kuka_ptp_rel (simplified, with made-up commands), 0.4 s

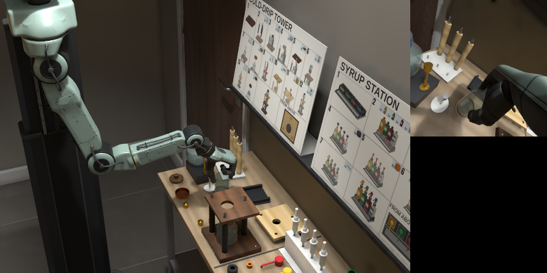R joints -83 11 91 5 -65 -8, 119 578 106, 0 1 -100, -1 100 1, 33, tips 19 19 149, 19 91 150, 8 52 82, -13 49 74. Torso joints 757. Base. Camera 1899 -165 1520, -79 30 -54, 36 93 -1

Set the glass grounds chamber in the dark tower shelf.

PTP_REL {A1 0.00, A2 0.14, A3 1.78, A4 -0.08, A5 -1.89, A6 0.19}
GRIP(18.8)
SET_middle({middle_x 0.0, middle_y 0.6, middle_z -4.0})
SET_ring({ring_x 0.0, ring_y 1.5, ring_z -3.7})
